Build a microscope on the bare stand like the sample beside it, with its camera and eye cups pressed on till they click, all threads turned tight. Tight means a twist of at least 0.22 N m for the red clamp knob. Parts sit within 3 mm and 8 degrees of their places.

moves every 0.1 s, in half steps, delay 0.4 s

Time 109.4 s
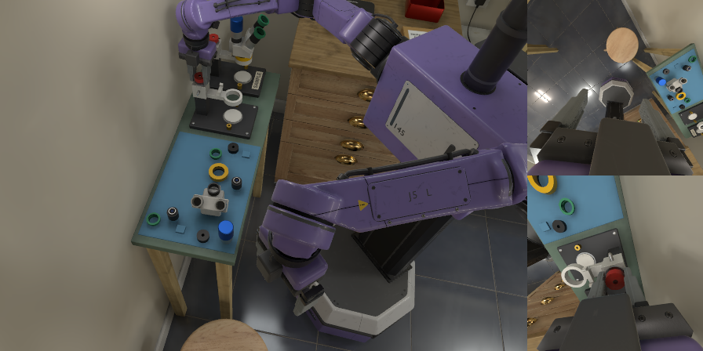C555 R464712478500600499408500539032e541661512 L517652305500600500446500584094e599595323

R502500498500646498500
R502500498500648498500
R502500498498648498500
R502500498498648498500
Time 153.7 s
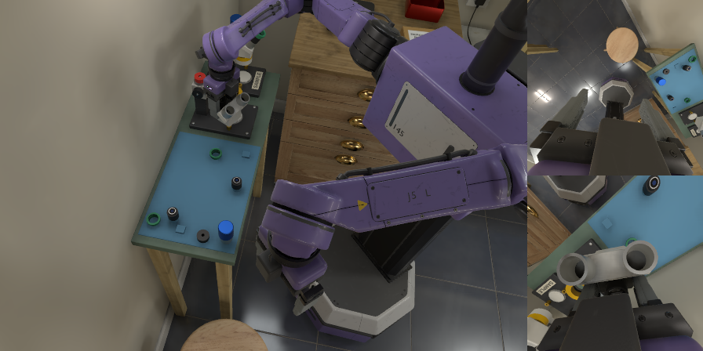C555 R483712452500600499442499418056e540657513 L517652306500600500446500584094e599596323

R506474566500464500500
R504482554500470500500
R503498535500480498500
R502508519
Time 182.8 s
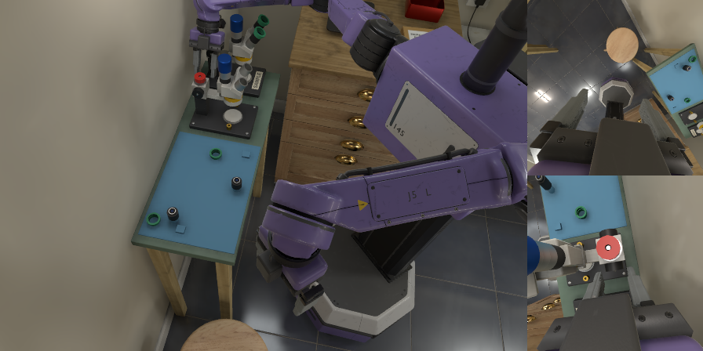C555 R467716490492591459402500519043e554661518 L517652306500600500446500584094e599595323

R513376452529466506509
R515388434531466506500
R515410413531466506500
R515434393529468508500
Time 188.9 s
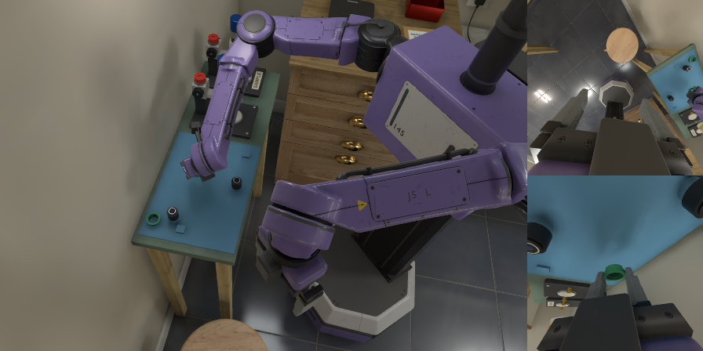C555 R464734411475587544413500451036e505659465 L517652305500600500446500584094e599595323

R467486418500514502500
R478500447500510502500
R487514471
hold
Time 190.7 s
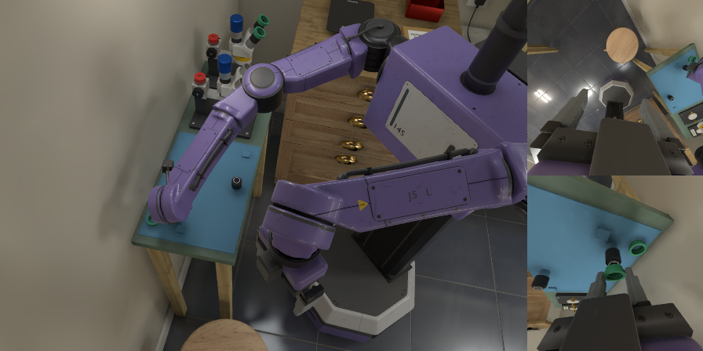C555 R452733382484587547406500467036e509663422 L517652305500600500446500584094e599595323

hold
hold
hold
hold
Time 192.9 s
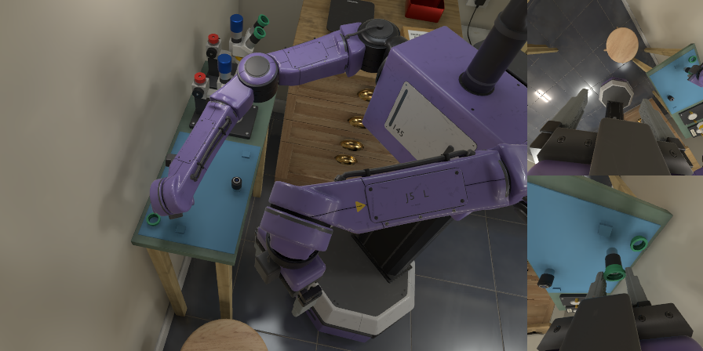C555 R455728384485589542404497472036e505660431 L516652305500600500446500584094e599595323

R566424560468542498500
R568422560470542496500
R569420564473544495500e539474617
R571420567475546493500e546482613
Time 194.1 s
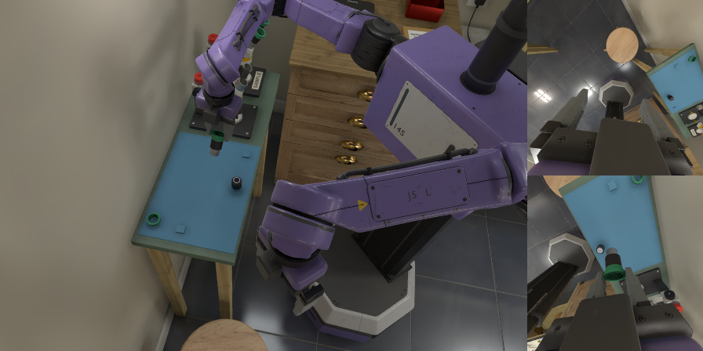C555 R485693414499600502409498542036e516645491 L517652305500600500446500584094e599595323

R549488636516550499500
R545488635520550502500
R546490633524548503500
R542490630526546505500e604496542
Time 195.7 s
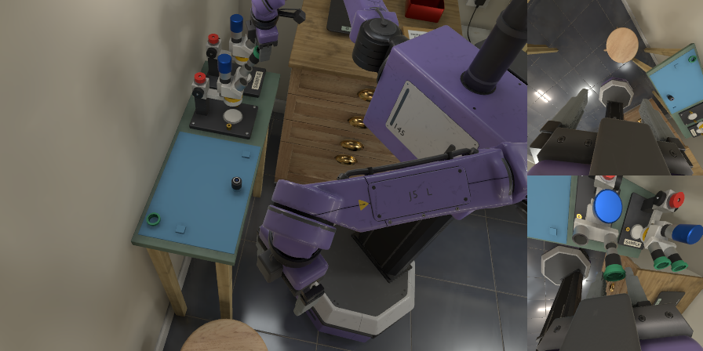C555 R509685479501597526472475593036e568648522 L517652305500600500446500584094e599595323

hold
R500502498
R503506496502502502500
R503510496
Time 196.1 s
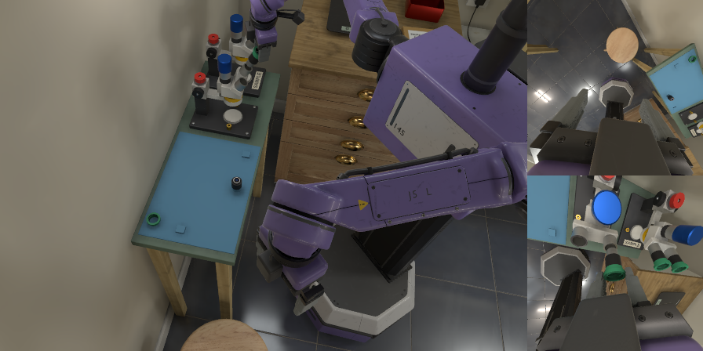C555 R509685480501596526472475593036e568648522 L517652305500600500446500584094e599595323

R498512498
R496512499
R494512501
R494512501
R492512500
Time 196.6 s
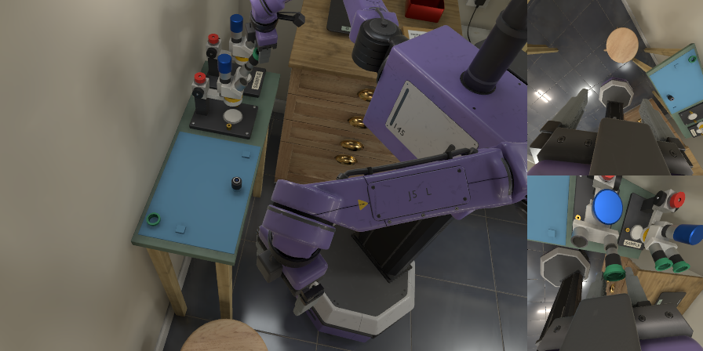C555 R509686479500596527473474593036e568648522 L517652306500600500446500584094e599595323

R492512500
R493514503
R493514503
R494512501
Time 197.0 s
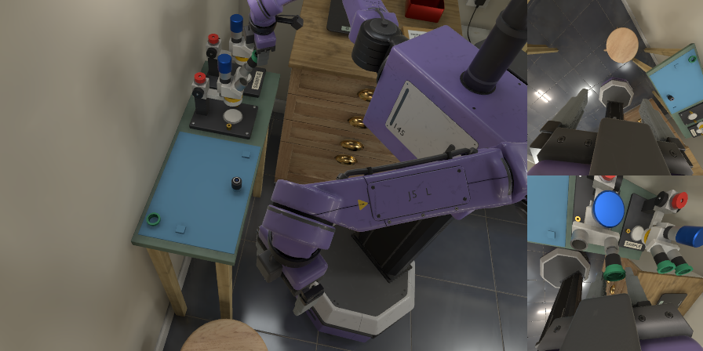C555 R508688479500596527473474593036e568649522 L517652306500600500446500584094e599595323

R494512501
R494510501
R496508501
hold
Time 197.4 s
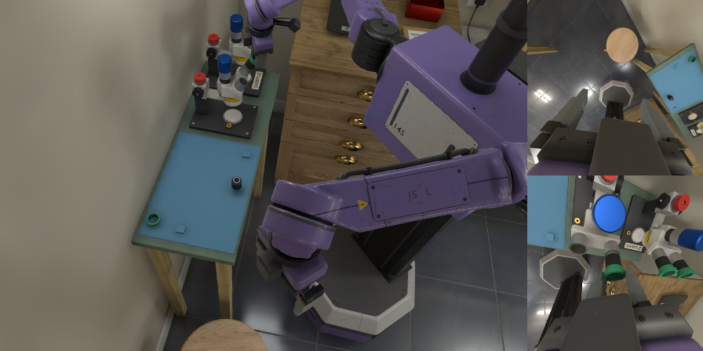C555 R506691480500596527473474593036e567650521 L517652305500600500446500584094e599595323

hold
hold
hold
hold
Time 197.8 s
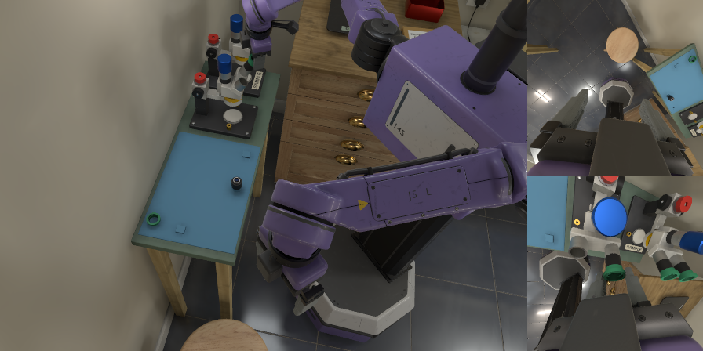C555 R505692480500596527473474593036e566651521 L517652306500600500446500584094e599595323

hold
hold
hold
hold
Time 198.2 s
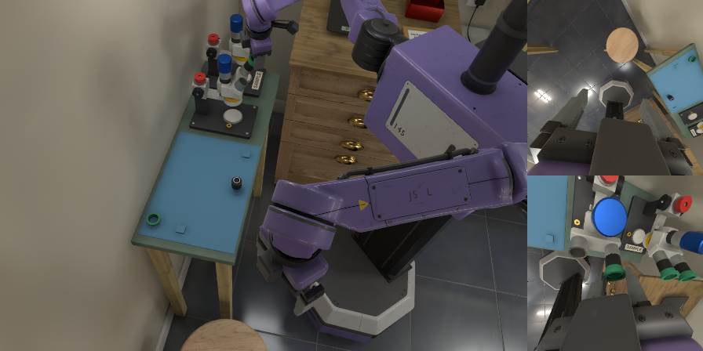C555 R506692480500596527473474593036e566651521 L517652305500600500446500584094e599595323

hold
hold
R500502500500500500510
hold
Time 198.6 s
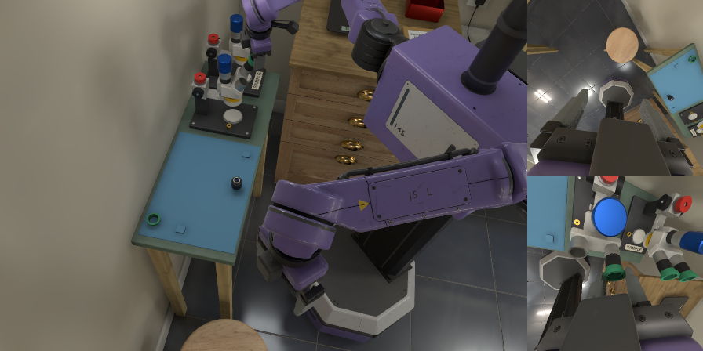C555 R506692480500596527473474593036e566651521 L517652305500600500446500584094e599595323

hold
hold
R501488496
R500466490
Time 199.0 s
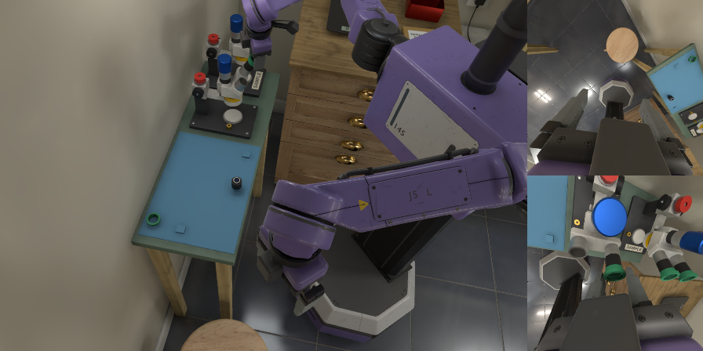C555 R506692480500596527473474593046e566651521 L517652305500600500446500584094e599595323

R494454478498496498500
R487456463495488493500
R474474446490476490500
R464494434487466485500
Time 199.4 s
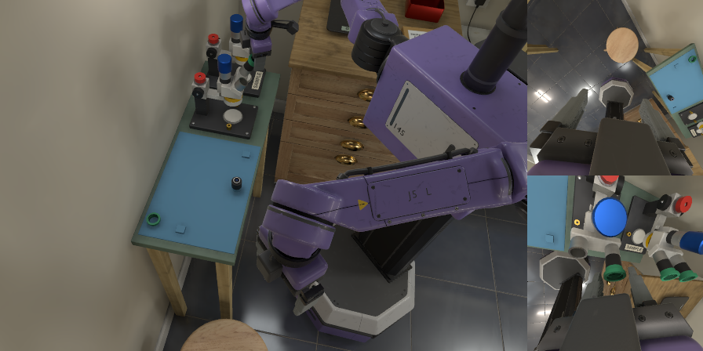C555 R506692479500596527473474593046e566651521 L517652306500600500446500584094e599595323

R457510427485460485500
R454518424483456484500
R452520422482454486505
R452520422482452488500
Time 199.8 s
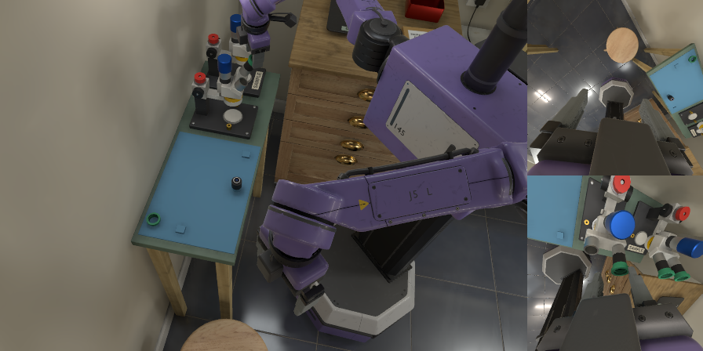C555 R503685473502597524465478591046e560648520 L517652305500600500446500584094e599595323

R450520419483452491500
R450522419483452493500
R448522419482452497500
R447522416482450499500
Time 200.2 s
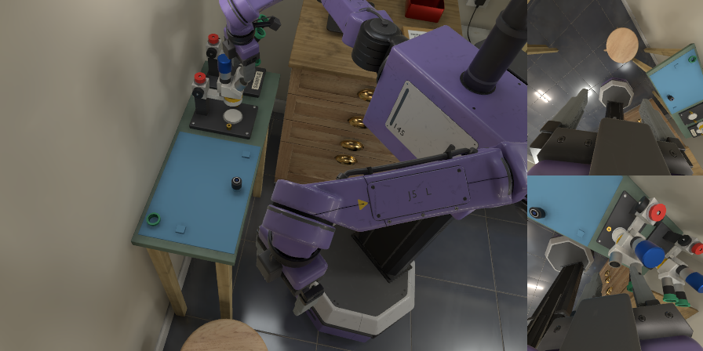C555 R496688461506599516443490582051e547649516 L517652306500600500446500584094e599595323

R445522416484450501500
R445522416487450502500
R445522416489450504500
R443524416491450506500
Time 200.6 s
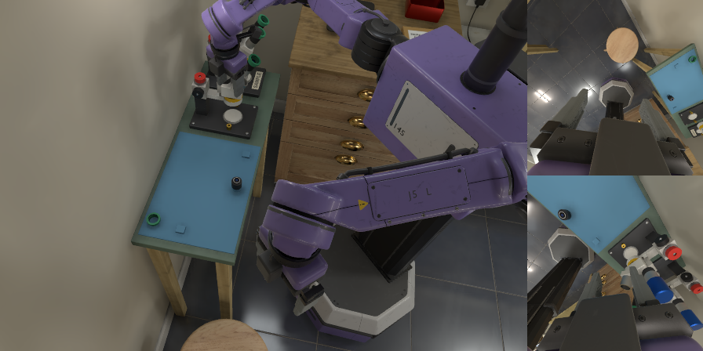C555 R488692448507599508423500564051e536649510 L517652305500600500446500584094e599595323

R443526418492450509500
R444530418494450511500
R444532420497450514500
R446536422499450514500e453512438
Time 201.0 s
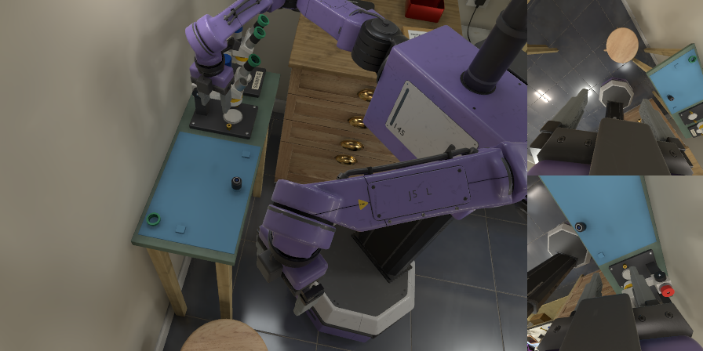C555 R479695435505600503409504540051e526648502 L517652306500600500446500584094e599595323

R447540427503450515500e456516434
R448544429505450515500e464522434
R448546431509450516500
R451548436511452516500
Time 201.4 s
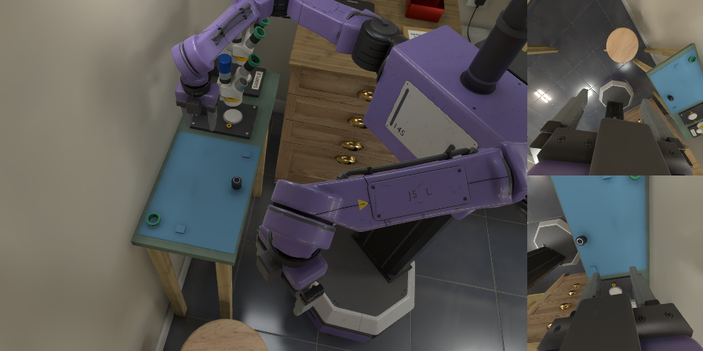C555 R470700422500600501401500514051e517648493 L517652306500600500446500584094e599595323

R453550438513452517500
R454552440515454517500
R454552442519454518500
R454552444521454518500e481526427
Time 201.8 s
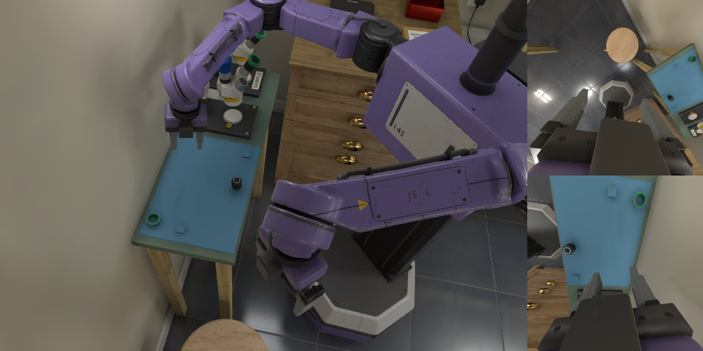C555 R461707410492600503401493486051e510651482 L517652306500600500446500584094e599595323

R456552445521454516500e484530424
R457550447524456515500e488532422
R457550447526456515500
R457550447526458515500
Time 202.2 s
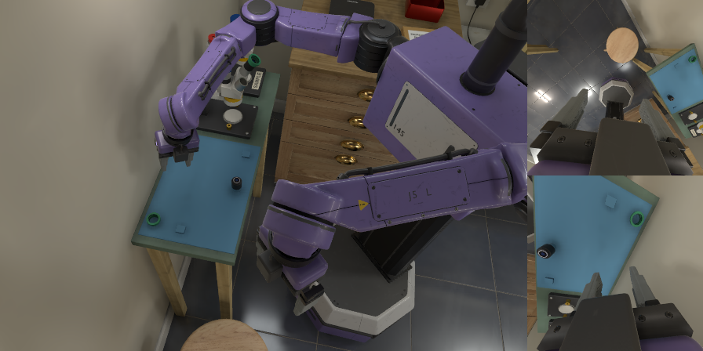C555 R454715401482598509409487460051e506654470 L517652306500600500446500584094e599595323

R457548449528458514500
R459546449528458512500
R460546452529460510500
R464546454529462510500
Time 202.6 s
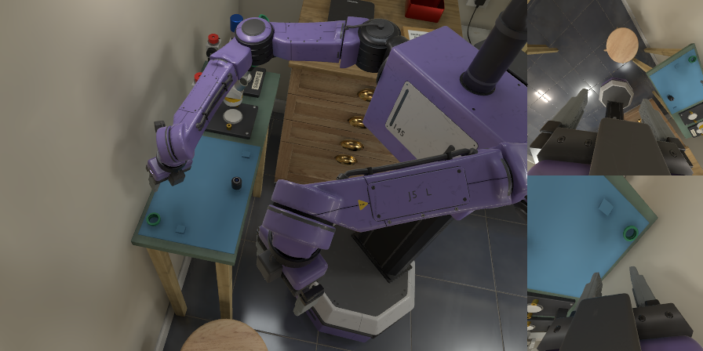C555 R447723392472595516423487438051e503658457 L517652306500600500446500584094e599595323

R470548466523470508500
R480550478515480505500
R490542490e514526470
R494526497502496502500
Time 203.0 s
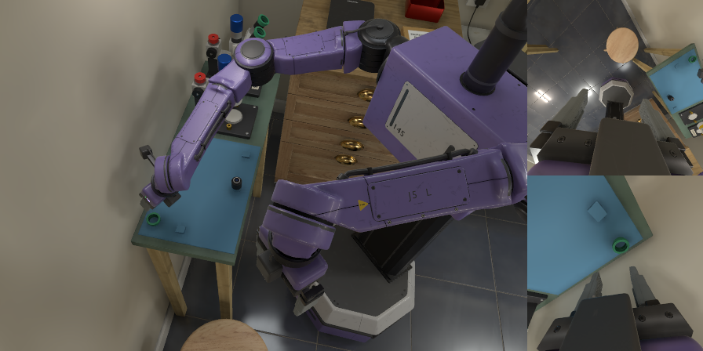C555 R441731384462590523439495421051e504662443 L517652305500600500446500584094e599595323

hold
hold
hold
hold
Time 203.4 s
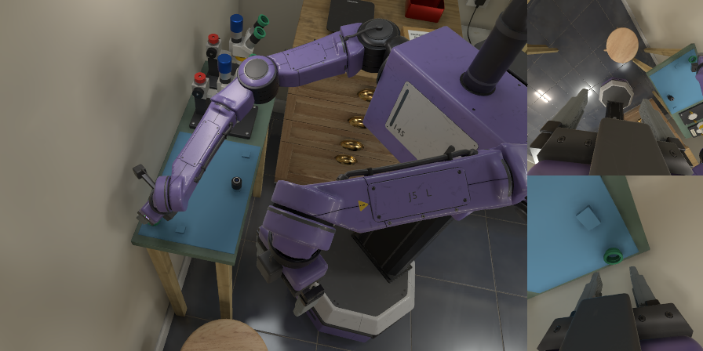C555 R438738380458587526449501414051e506666432 L517652305500600500446500584094e599595323

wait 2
R502510500
R502520500
R502534500
R500540498
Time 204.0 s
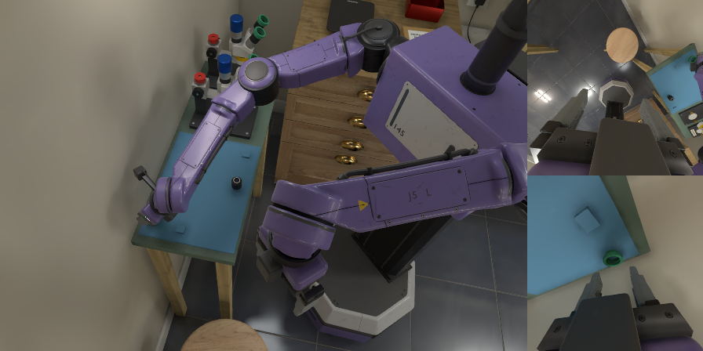C555 R438739380457587526449500414051e507667432 L517652305500600500446500584094e599595323

R500538498
R500530500
hold
hold
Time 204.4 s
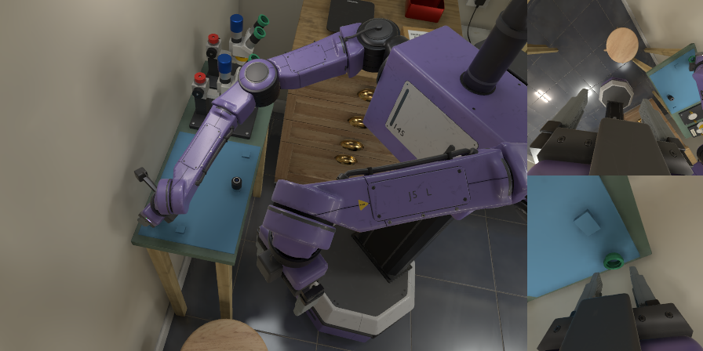C555 R438742380457587526449500414051e507668431 L517652305500600500446500584094e599595323

hold
hold
R500500500500500500460
R500500500500500500460
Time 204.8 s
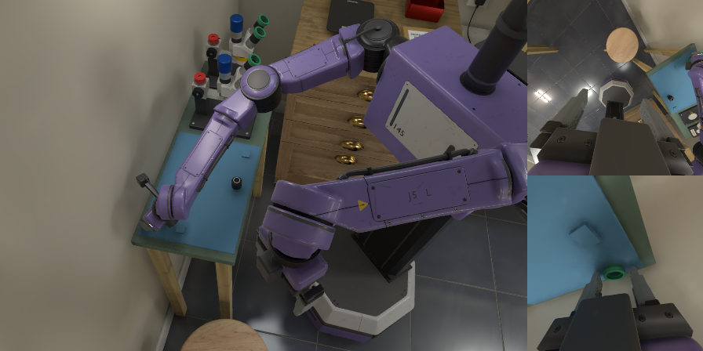C555 R438747380457587526449500414051e508671429 L517652305500600500446500584094e599595323

R500500500500500500460
R500500500500500500490
R500500500500500500490
R500500500500500500490
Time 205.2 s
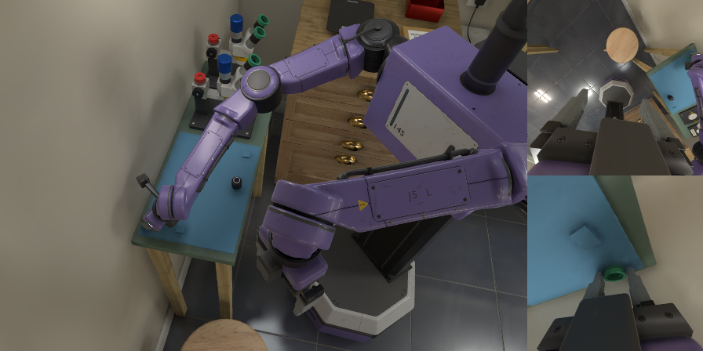C555 R438747380457587526449500414036e508671429 L517652305500600500446500584094e599595323

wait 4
R502478500
R506456503500502500500
R526446515500514500500e484478540
R552450528500526500500e482482550
R574462541500540500500e484484552
R587470547502546500500e488484553
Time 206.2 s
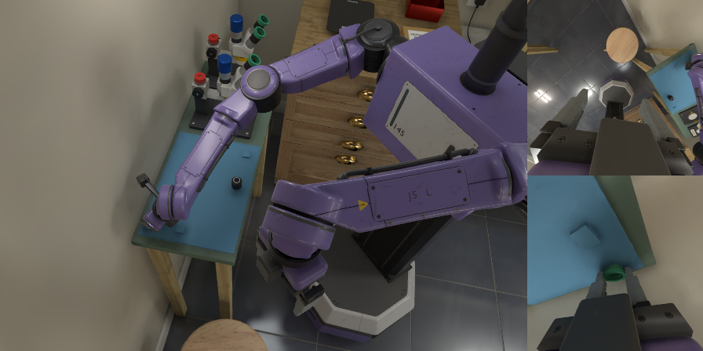C555 R438746380457587526449500414036e508671429 L517652305500600500446500584094e599595323

R596478551502552498500e491484549
R598480551502552498500e492484543
R600480552502554498500e494482544
R600480552500554498500e494478542
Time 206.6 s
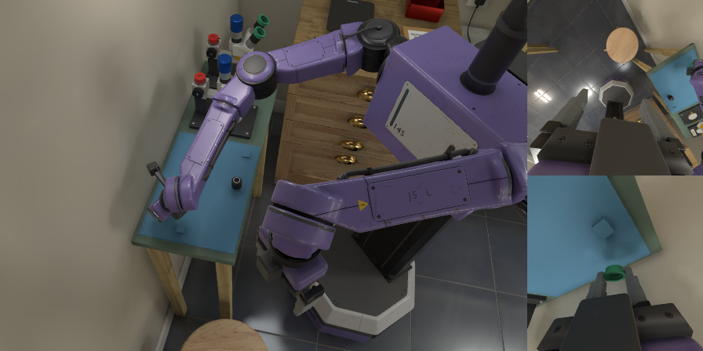C555 R446738384461587531437499422036e506667437 L517652306500600500446500584094e599595323

R600480552500554498500e494474540
R600480552502554498500e496472540
R602480552502554498500e497472538
R600480550502552498500
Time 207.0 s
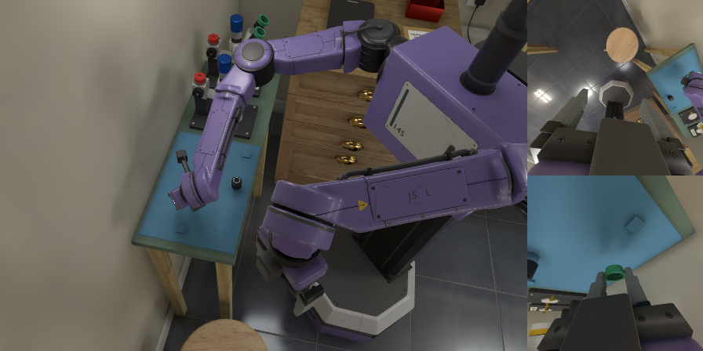C555 R461735392471587541418499443036e504664445 L517652305500600500446500584094e599595323

R597482547502550498500
R589482544500548498500
R576486537500542498500
R563492531500536498500e503484529
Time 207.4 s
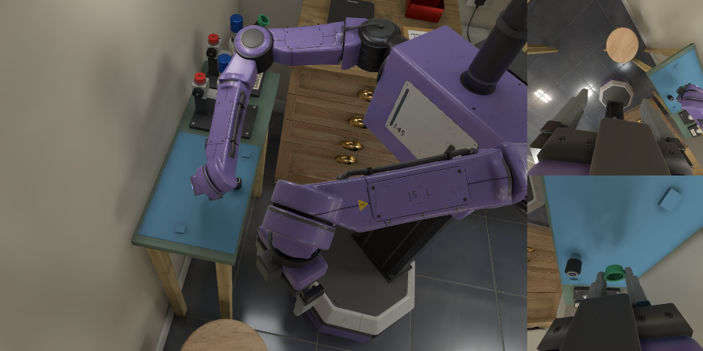C555 R477732400484587547405499469036e503660452 L517652305500600500446500584094e599595323

R543506520e502500519
R524516511
R511518504
R504510501500502500500
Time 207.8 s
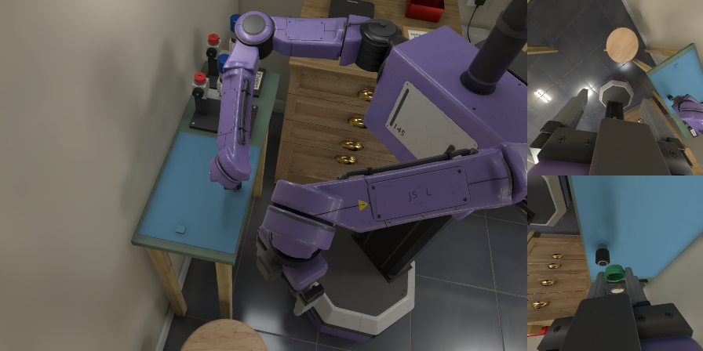C555 R490729407496587550400499493036e503655458 L517652305500600500446500584094e599595323

R502504500
hold
hold
hold
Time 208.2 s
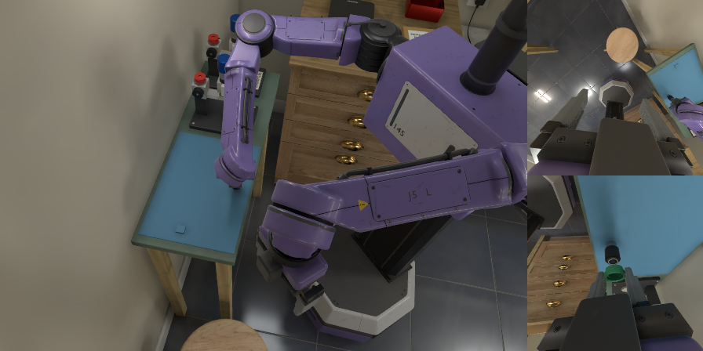C555 R495731409500587550400500500036e503655460 L517652305500600500446500584094e599595323

hold
R500506500
R500510500
R500516500
R500520500
R500520500
R500518500
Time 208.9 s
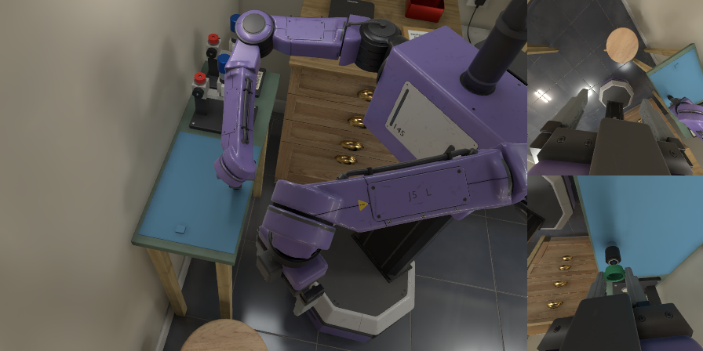C555 R495732409500587550400500501036e503655460 L517652305500600500446500584094e599595323

R500516500
R500514500
hold
hold
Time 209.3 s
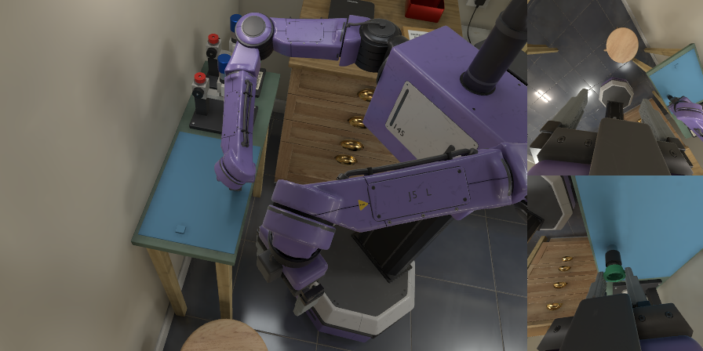C555 R495734409500587550400500501036e503657459 L517652305500600500446500584094e599595323

hold
R500508502500502498500
hold
hold
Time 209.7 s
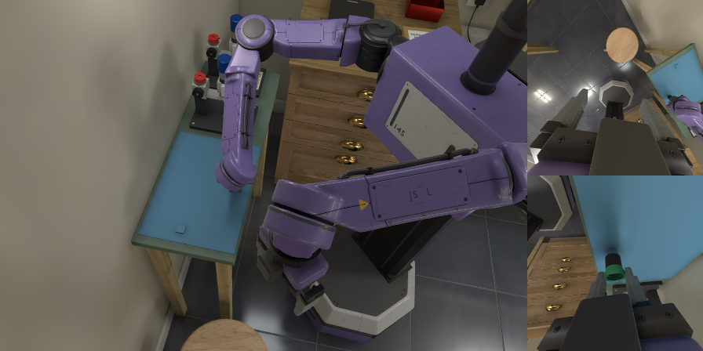C555 R495736409500587550400500501036e503657459 L517652306500600500446500584094e599595323

hold
R502514502
R501520504
R501524506
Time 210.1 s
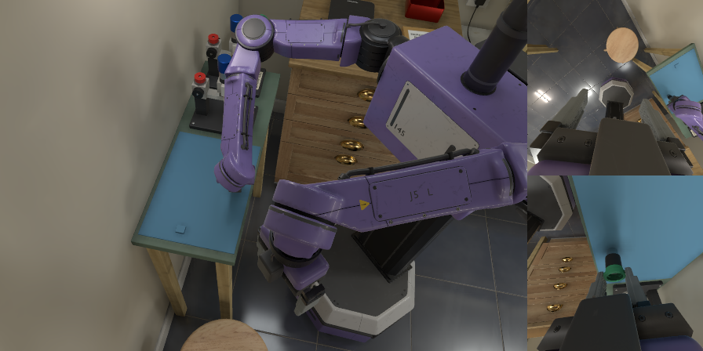C555 R495736409501586550400500502036e503657458 L517652305500600500446500584094e599595323

R501528506
hold
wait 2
R499506504e502510509
R500484502e502498513
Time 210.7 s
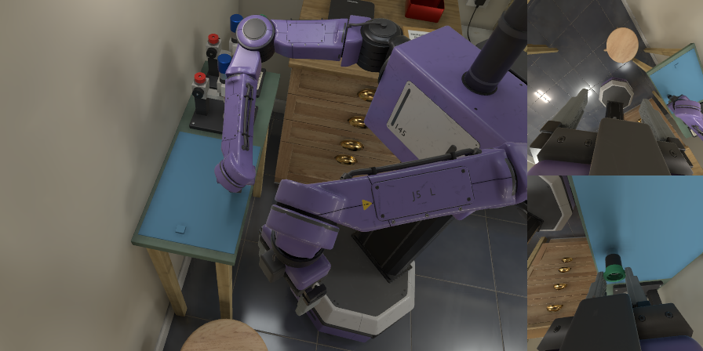C555 R495736409500586550400499501036e503658458 L518652305500600500446500584094e599595323

R501460504494504501500e503480529
R504438509487508504500e504464542
R509432518478516508500e513464572
R515442529470522508500
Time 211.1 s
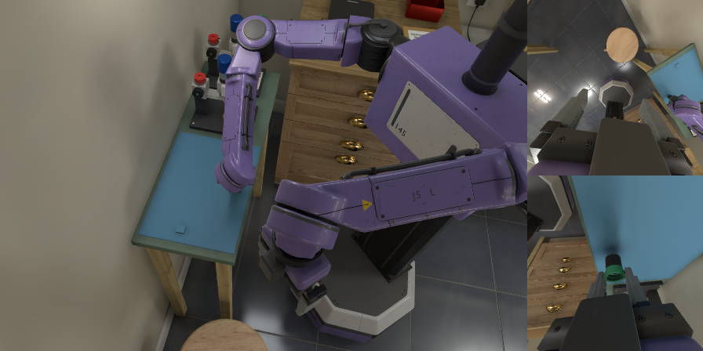C555 R495736409500586550400499501036e503658458 L517652305500600500446500584094e599595323

R513452537466526510500
R512458543464528509500
R511456547464530507500
R513452547466532508500
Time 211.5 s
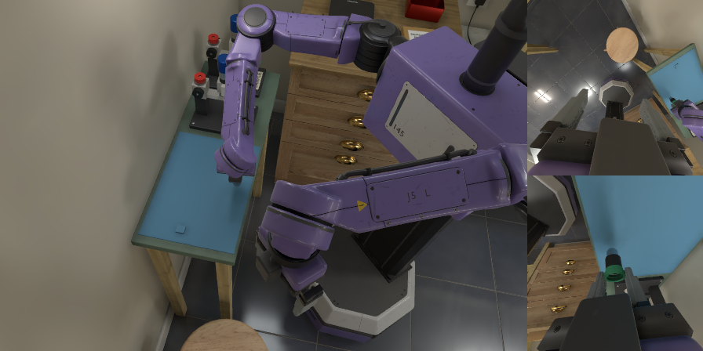C555 R495728410501590543400498507036e504654465 L517652305500600500446500584094e599595323

R515450552468534506500
R516448554470536506500
R517444560473540505500
R518442565477542504500
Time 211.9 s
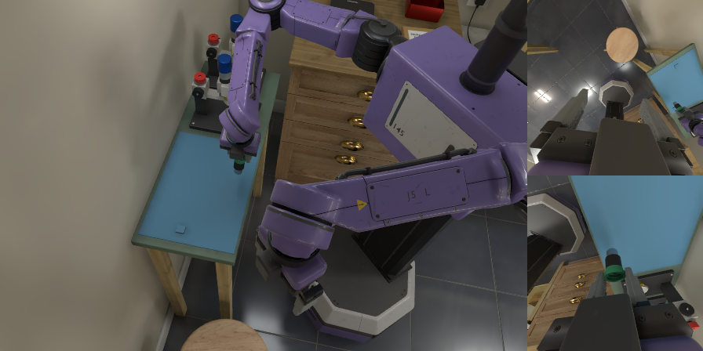C555 R497721417501597524403496523036e511652483 L516652306500600500446500584094e599595323

R517436570483544505500
R518434577489546504500
R519434581499546504500
R519434583507546503500
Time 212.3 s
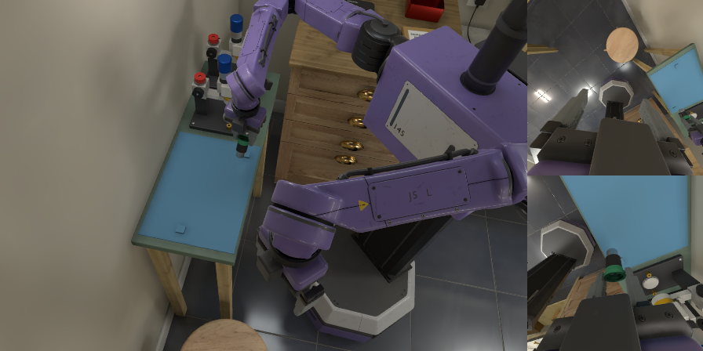C555 R500712426501600507410498543036e523650500 L517652305500600500446500584094e599595323

R517436581515544505500
R515438580523542506500
R515440578527540507500
R514442574531538508500
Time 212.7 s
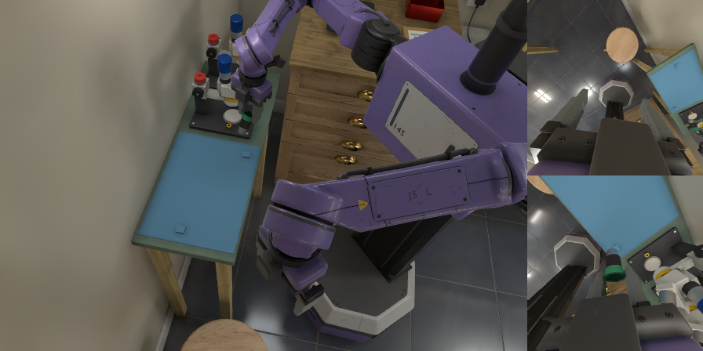C555 R503702439499600501423499564036e539651512 L517652306500600500446500584094e599595323

R511446569531534508500
R511452561531530510500
R506462552527524509500
R502474541523520508500
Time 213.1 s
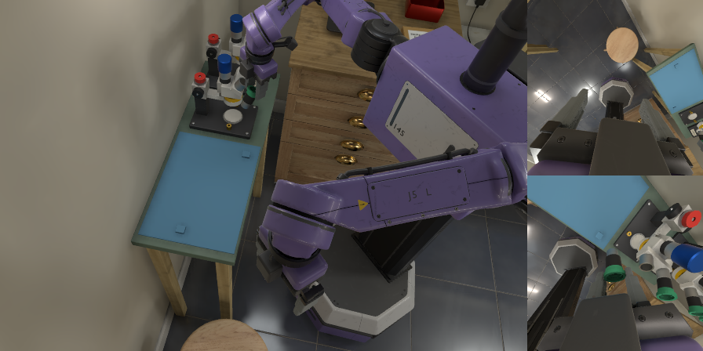C555 R505692451497599512441488580036e547651516 L517652306500600500446500584094e599595323

R497492528
R493506517
R493510507
hold
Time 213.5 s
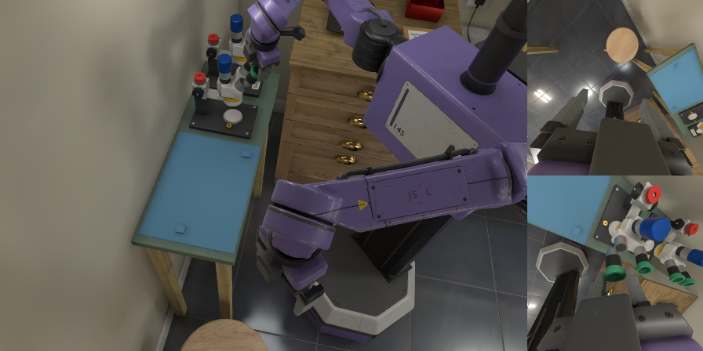C555 R507685461495596528456473585036e550648517 L517652306500600500446500584094e599595323

hold
R500500500
hold
hold
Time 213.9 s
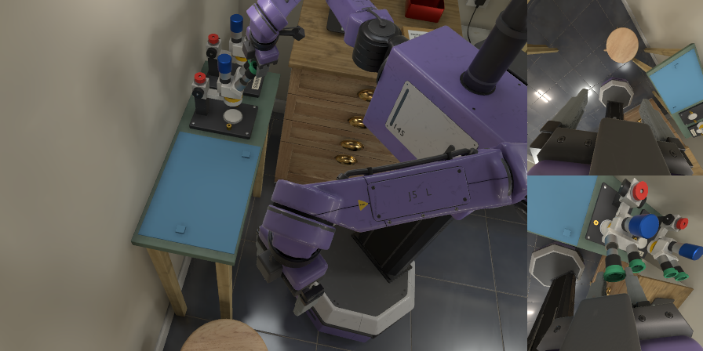C555 R506685464495594533459468586036e551647518 L517652306500600500446500584094e599595323

hold
R500502500
R500506502502502500500
R498510502
R496512501
R494512501
R493512503
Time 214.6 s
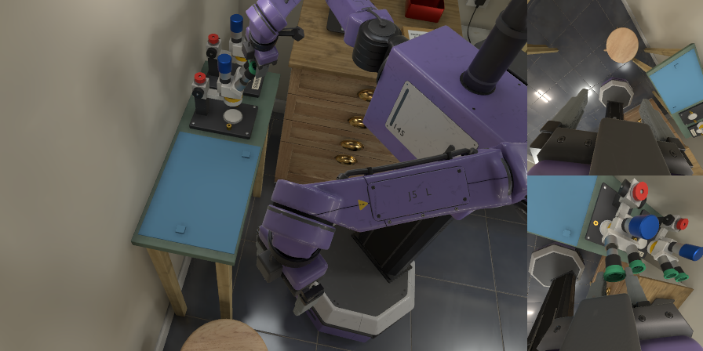C555 R506685464495594533459468586036e551647518 L517652306500600500446500584094e599595323

R491512502
R494512501
R492512500
R492514500
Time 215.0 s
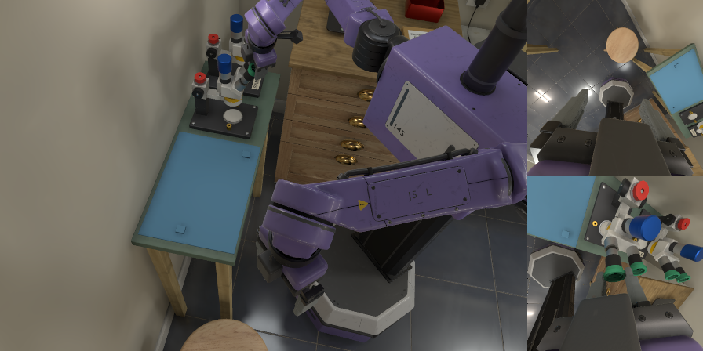C555 R505687464495594534460467586036e550647517 L517652305500600500446500584094e599595323

R491514502
R493514503
R493512503
R494510501
